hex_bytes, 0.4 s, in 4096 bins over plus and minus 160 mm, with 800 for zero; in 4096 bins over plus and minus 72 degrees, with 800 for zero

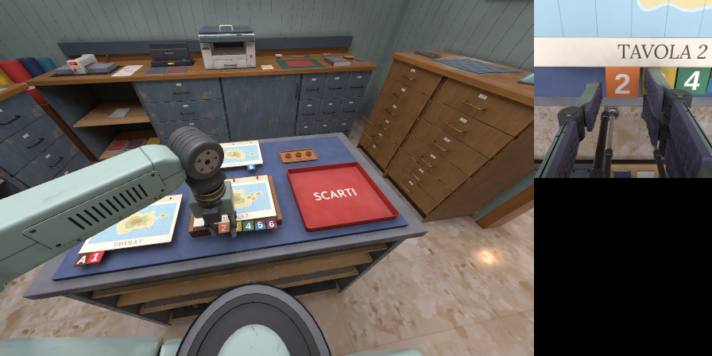R -116 424 238, 1 100 0, 99 -1 16, 38. Base. Camera 1351, 0 71 71, 100 0 0

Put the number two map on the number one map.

800800800800800800D43800800800
